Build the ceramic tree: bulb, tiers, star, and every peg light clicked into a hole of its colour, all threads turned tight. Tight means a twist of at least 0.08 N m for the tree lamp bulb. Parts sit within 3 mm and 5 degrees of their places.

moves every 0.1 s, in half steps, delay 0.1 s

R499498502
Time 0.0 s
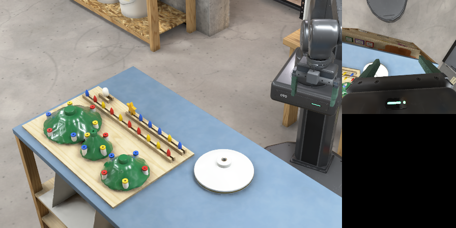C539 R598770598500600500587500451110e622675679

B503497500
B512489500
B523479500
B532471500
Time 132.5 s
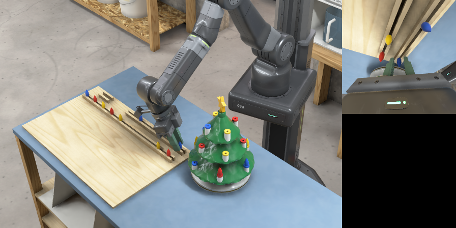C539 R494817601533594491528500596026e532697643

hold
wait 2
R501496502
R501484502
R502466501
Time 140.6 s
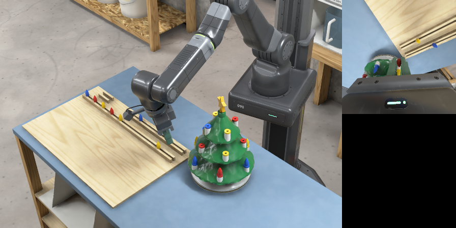C539 R488792583524597508468500595012e538699635

R548430441505488489500
R563446445505488489500
R575474461503490490500
R576500480503492490500
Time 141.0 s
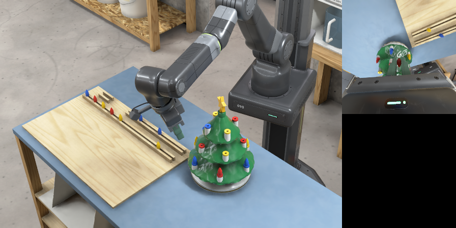C539 R499778571530594514460500592012e543700630

R559516496
R536522506
R517514507
hold
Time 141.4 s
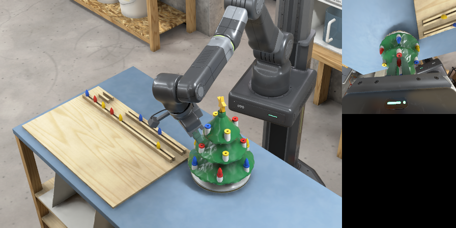C539 R510782570533593515457500591012e547699630

hold
hold
R501508504
R501516504
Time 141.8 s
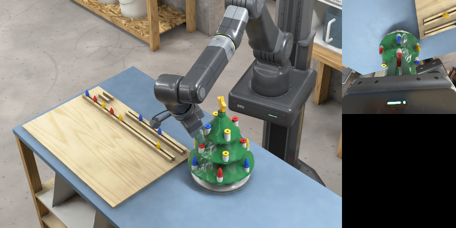C539 R510783570533593515458500591012e547699630

R501516504
R501512502
R503508503
R505506504
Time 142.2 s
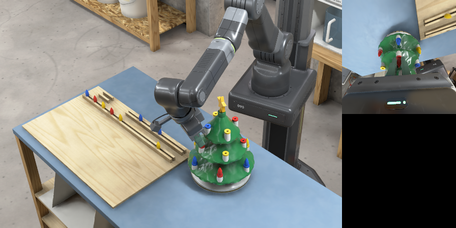C539 R510786570533593515458500591012e547699629

R505508504
R509512505
R511514505
R513516506
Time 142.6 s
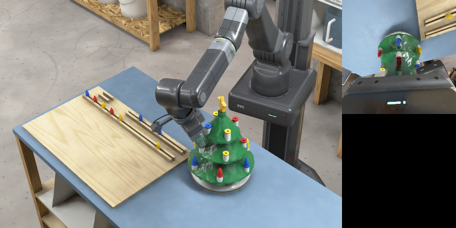C539 R511787570532594514458501591012e547699629

hold
R509510505
hold
hold
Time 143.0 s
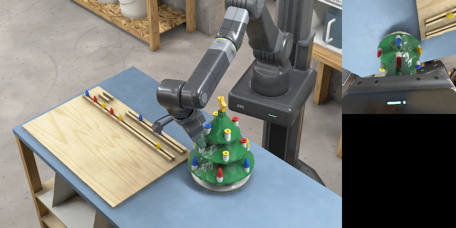C539 R511788571532594515458500591012e547699629

R503504503
R501498502501500498514
hold
hold
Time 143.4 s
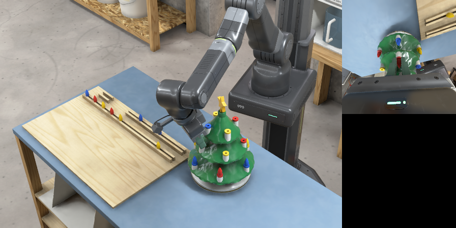C539 R511788571533593515458500591022e547699629

hold
R500496500
R492484498
R482472497
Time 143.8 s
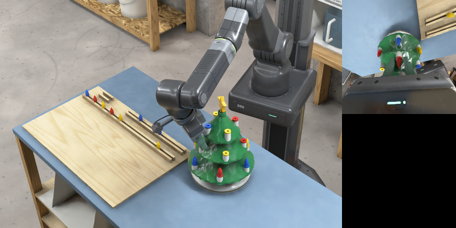C539 R511786570533593515458500591026e547699629

R466460503499504502500
R451454513499510502500
R437464539499518504500
R431480562498524506500
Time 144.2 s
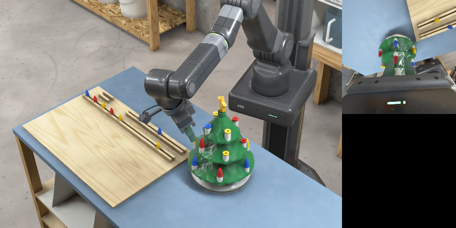C539 R500778574532594512465500594026e543699632

R433496579498528508500
R439510585498530508500
R449524588498528508500
R457534588500528508500
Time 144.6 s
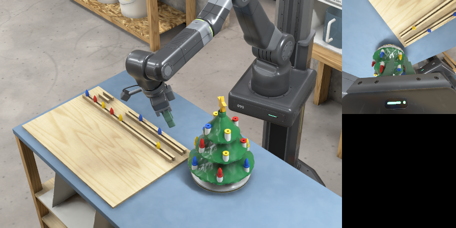C539 R486780592529596503486501599026e539693644

R463544587502528509500
R468552585500528508500
R469560581500528508500
R470564577502526509500
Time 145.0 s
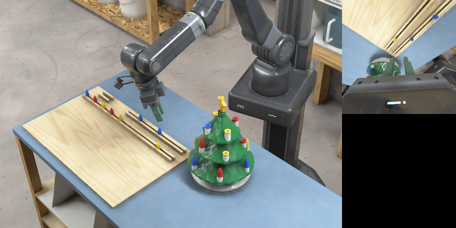C539 R478792610524597498508501600026e535691652

R480570565502522507500
R489572549501518504500
R499560527501510504500
R506542508
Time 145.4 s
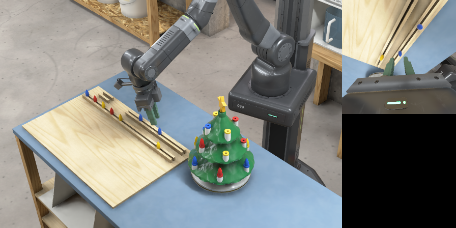C539 R475807621520598495521500598026e530693654

R506520500
R504504501500500500500
hold
hold
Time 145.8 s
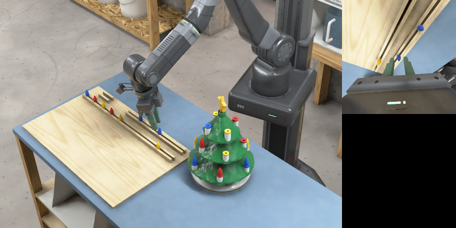C539 R475810621520598496522500598026e530693653

hold
hold
R502498499
hold
hold
R504498501
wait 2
R504514499
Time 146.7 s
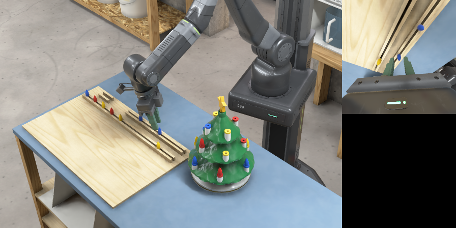C539 R475810621520598496521500598026e530693653

R508528500
R510534501
R510530501
R506518500
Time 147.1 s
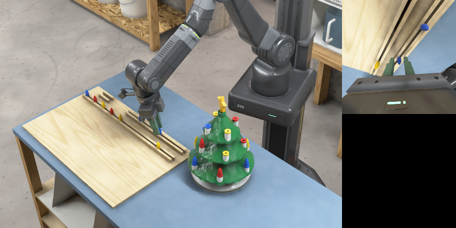C539 R477817621520598496521500598026e528696651

hold
hold
R501498502500500500474
hold
hold
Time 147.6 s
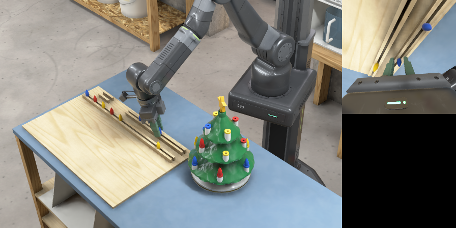C539 R477817621520598496521500598026e527696651

hold
hold
hold
R504496501
R504484501
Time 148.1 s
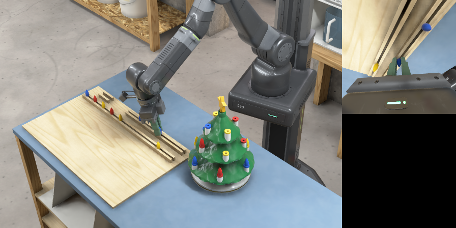C539 R477817621520598496521500598012e527696651

R504466499
R510442494500506500500
R517424490499512498500
R532416482499518496500
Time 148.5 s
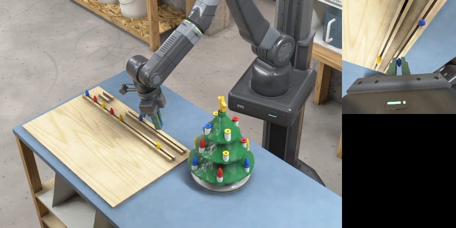C539 R479806619520598494526500597012e533691654

R545414473498524493500
R553416465496530491500
R556420464496532491500
R559430458496532491500
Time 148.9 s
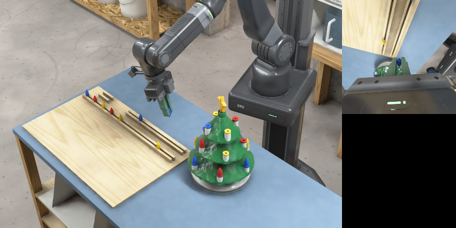C539 R489787612523596488546500589012e545683660

R565442454494534490500
R571458445492534492500
R574472442494530492500
R572492443495524495500
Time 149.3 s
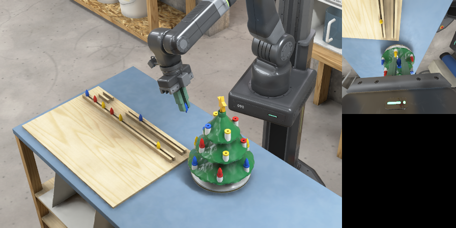C539 R504778600525594478567500575012e555679663

R561510446495518496500
R542520462497510497500
R525522478
R511514491
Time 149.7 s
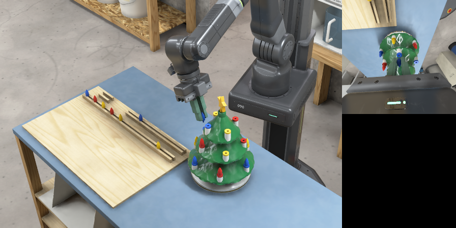C539 R514781591525593474573500568012e558679661

hold
hold
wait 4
R501498504
hold
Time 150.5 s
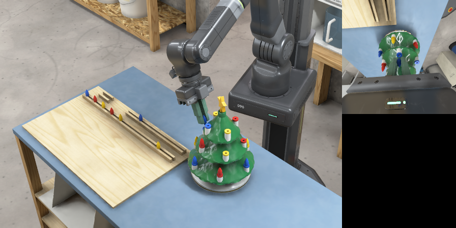C539 R514782591525593474573500569012e558679661

hold
R502500501
hold
R504508501
R504516501
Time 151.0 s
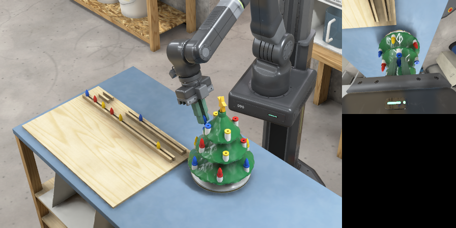C539 R514783591525593474573500569012e558679661

R504516499
R502512501
R502510501
R504508499
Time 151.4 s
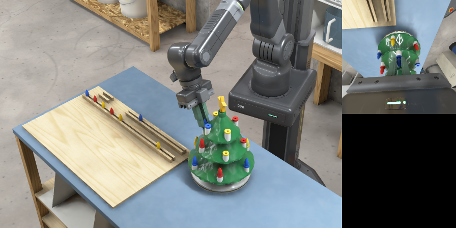C539 R515786591525593473573500569012e557680659

R505510497
R507514496
R508516492
R511518491
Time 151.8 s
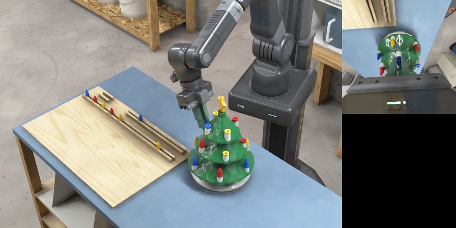C539 R515786591524593473573500569012e557680659

hold
hold
hold
hold
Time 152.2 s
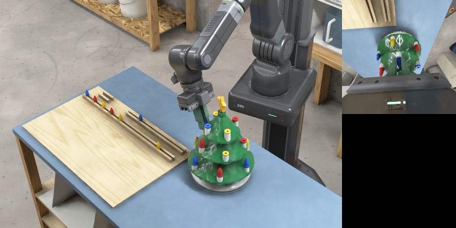C539 R515787590524593474573500569012e557680658

R505504497502500501500
R502500501505500504514
R501498502
hold
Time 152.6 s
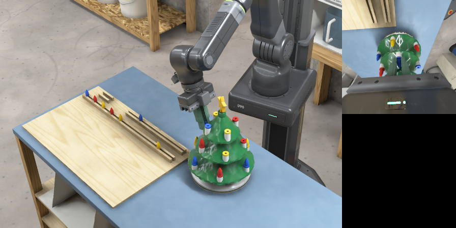C539 R515787590523594476573500569012e558680658

hold
hold
hold
R499496502
R493486509
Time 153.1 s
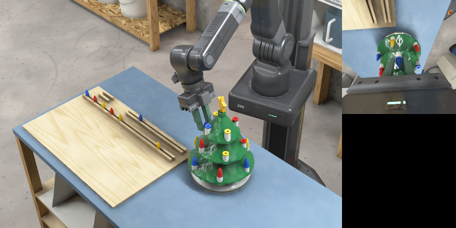C539 R515787590523594476573500569026e558680658

R487472517499502502500
R470462535501504502500
R450460553502508501500
R434476567502516501500
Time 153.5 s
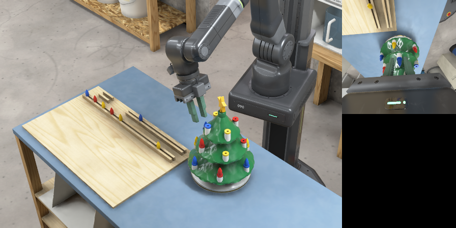C539 R508780597521595476575500566026e558678663

R425496575503520503500
R425510577505522504500
R423516576505524504500
R423522576507524506500
